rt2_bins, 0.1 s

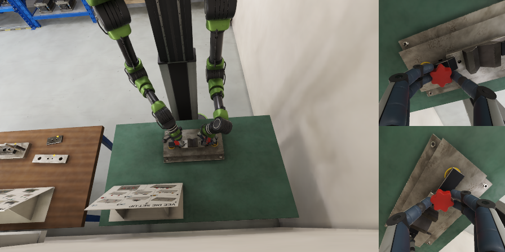R 415 -24 969, 0 0 -100, -77 -64 0, 34, tips 0 -26 145, 12 24 146, -12 26 146. L 416 156 969, 1 -1 -100, -41 -91 0, 33, tips 0 25 145, 12 -24 146, -12 -25 146. Base. Camera 868 90 1997, -48 -3 -88, 4 100 -6

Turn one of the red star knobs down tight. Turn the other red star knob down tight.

0 127 128 128 128 128 128 216 128 126 129 128 129 128 128 130 129 128 128 128 128 129 128 219 128 129 128 128 127 128 128 127 128 128 128 128
